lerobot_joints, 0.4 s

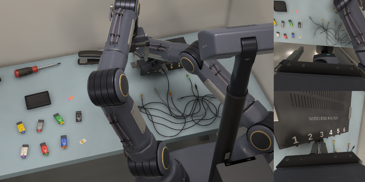R joints -37 79 -21 48 -26 75 37, 603 -14 35, 12 -49 -86, 0 -87 49, 7. L joints -23 7 -1 87 -18 93 22, 392 184 347, 0 0 -100, 0 -100 0, 110. Torso joints 535. Camera -687 410 1446, 64 -15 -75, -24 -97 -1
{"right_j1.pos": -36.5, "right_j2.pos": 78.9, "right_j3.pos": -21.2, "right_j4.pos": 48.2, "right_j5.pos": -26.4, "right_j6.pos": 74.8, "right_j7.pos": 37.2, "right_grip.pos": 7, "left_j1.pos": -23.1, "left_j2.pos": 7.4, "left_j3.pos": -1.3, "left_j4.pos": 87.4, "left_j5.pos": -18.4, "left_j6.pos": 92.7, "left_j7.pos": 22.2, "left_grip.pos": 100, "t1.pos": 534.8}

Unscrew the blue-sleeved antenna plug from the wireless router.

{"right_j1.pos": -31.7, "right_j2.pos": 71.0, "right_j3.pos": -16.1, "right_j4.pos": 56.7, "right_j5.pos": -21.7, "right_j6.pos": 64.5, "right_j7.pos": 34.1, "right_grip.pos": 20, "left_j1.pos": -23.1, "left_j2.pos": 7.6, "left_j3.pos": -1.4, "left_j4.pos": 87.3, "left_j5.pos": -18.4, "left_j6.pos": 92.7, "left_j7.pos": 22.1, "left_grip.pos": 100, "t1.pos": 534.7}
